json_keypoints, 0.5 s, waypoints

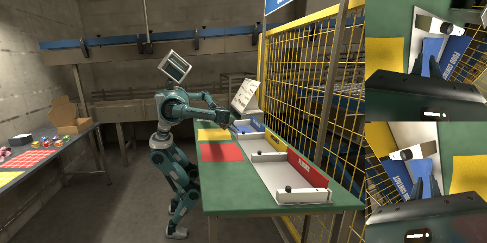R 491 -61 48, 70 -1 -71, -71 0 -70, 18. L 492 112 49, 70 1 -71, 71 -1 70, 18. Base. Camera 155 -1367 559, -4 95 -30, 100 2 -7
{"right": {"points": [406.7, -60.5, 133.5, 504.3, -61.5, 61.2, 477.5, -61.4, 34.8]}, "left": {"points": [407.8, 110.9, 134.2, 505.6, 111.7, 62.1, 478.8, 112.0, 35.5]}, "base": [0.0, 0.0, 0.000]}

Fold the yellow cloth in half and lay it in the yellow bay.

{"right": {"points": [375.3, -60.6, 160.1, 459.0, -61.5, 70.6, 416.5, -61.0, 44.7]}, "left": {"points": [380.0, 111.9, 160.6, 463.2, 111.9, 70.7, 420.6, 113.2, 45.0]}, "base": [0.0, -0.1, 0.000]}
